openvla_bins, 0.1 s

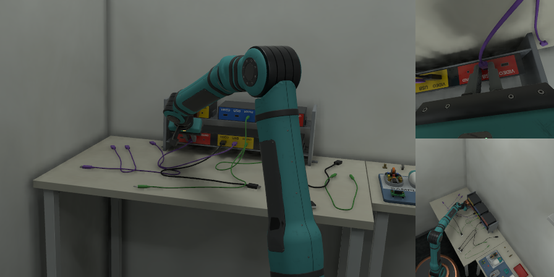R -62 -2 1974, 15 44 88, -97 -9 22, 15. Camera 565, 4 -97 -25

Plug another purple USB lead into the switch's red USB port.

128 128 130 128 128 128 0
